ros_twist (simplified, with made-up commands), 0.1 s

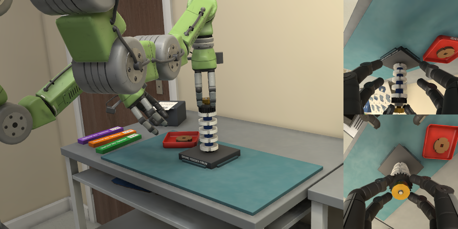R 586 4 1065, 0 0 -100, 73 68 0, 27, tips 19 -20 147, 18 24 148, -18 20 147, -18 -24 148. L 488 101 1009, 44 -43 -79, 69 72 0, 65, tips 18 40 146, 18 -40 147, -18 -40 147, -18 40 147. Base. Camera -279 -789 1353, 65 71 -27, 72 -69 -7

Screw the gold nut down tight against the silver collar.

right_twist: {linear: {x: -0.001, y: -0.008, z: -0.003}, angular: {x: 0.01, y: 0.01, z: 2.11}}
right_gripper: {position: 0.023}
right_thumb: {thumb_x: 0.000, thumb_y: 0.000, thumb_z: 0.000}
right_index: {index_x: 0.000, index_y: 0.000, index_z: 0.000}
right_middle: {middle_x: 0.000, middle_y: 0.000, middle_z: 0.000}
right_ring: {ring_x: 0.000, ring_y: 0.000, ring_z: 0.000}
left_twist: {linear: {x: 0.000, y: 0.000, z: 0.000}, angular: {x: 0.00, y: 0.00, z: 0.00}}
left_gripper: {position: 0.065}
left_thumb: {thumb_x: 0.000, thumb_y: 0.000, thumb_z: 0.000}
left_index: {index_x: 0.000, index_y: 0.000, index_z: 0.000}
left_middle: {middle_x: 0.000, middle_y: 0.000, middle_z: 0.000}
left_ring: {ring_x: 0.000, ring_y: 0.000, ring_z: 0.000}
cmd_vel: {linear: {x: 0.000, y: 0.000}, angular: {z: 0.00}}
